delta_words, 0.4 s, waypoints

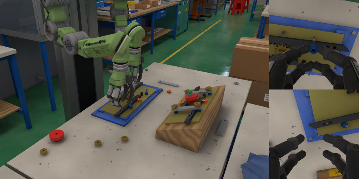R -53 498 864, 0 100 0, 66 0 75, 35, tips 19 -26 146, 18 25 146, -18 25 146, -18 -26 146. L 3 517 1126, 1 100 0, 40 0 92, 10, tips 18 12 146, 18 -14 146, -18 -6 144, -18 5 144. Base. Camera 598, 0 45 89, 100 0 0

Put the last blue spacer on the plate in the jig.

R right 0 close 1t500500500i500500500m500500500r500501500 L left 10 down 6 away 2 cw 6 tipleft 1 close 10t500496499i500506498m500502500r500498500 B500500500
